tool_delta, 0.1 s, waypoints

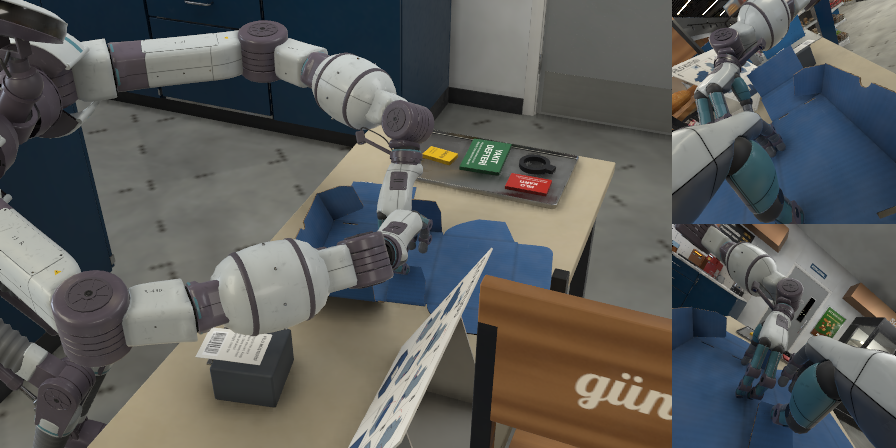R 97 1015 1346, 25 87 42, 44 -48 76, 31, tips 23 32 154, 30 83 154, 5 84 154. L 70 1062 1452, 0 100 -1, 15 1 99, 90, tips 21 0 153, 30 -112 154, 6 -111 154. Base. Camera 1084, -3 57 82, 100 4 0

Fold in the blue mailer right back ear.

R502502523500500500502t498498500i500499500m500500499 L501501521499501500498t501497500i501500500m500498501 B500500501
